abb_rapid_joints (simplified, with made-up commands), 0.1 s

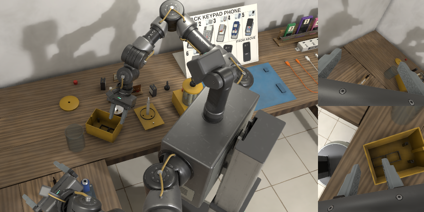R joints 104 20 -111 115 -44 6 -89, 449 -13 108, -4 44 -90, 100 10 0, 42. L joints 81 125 -37 143 -47 13 -41, 335 471 413, 90 -16 -40, -8 -97 21, 110. Torso joints 673. Base. Camera -173 770 1405, 31 -56 -77, -84 -55 7
T_ROB_R: MoveAbsJ [104.2,19.6,-110.5,114.5,-44.0,6.1,-89.4], v10, fine, tool0;
T_ROB_R: g_MoveTo 42.5;
T_ROB_L: MoveAbsJ [80.9,124.5,-37.1,142.7,-46.6,13.4,-40.7], v10, fine, tool0;
T_ROB_L: g_MoveTo 110.0;
Set_torso [673.3];
Set_base [0.0,0.0,0.0];

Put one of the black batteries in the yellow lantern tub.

T_ROB_R: MoveAbsJ [105.5,21.4,-109.8,115.6,-45.2,3.2,-80.2], v150, fine, tool0;
T_ROB_L: MoveAbsJ [80.9,124.5,-37.0,142.8,-46.6,13.3,-40.6], v10, fine, tool0;
Set_base [0.1,0.0,0.0];
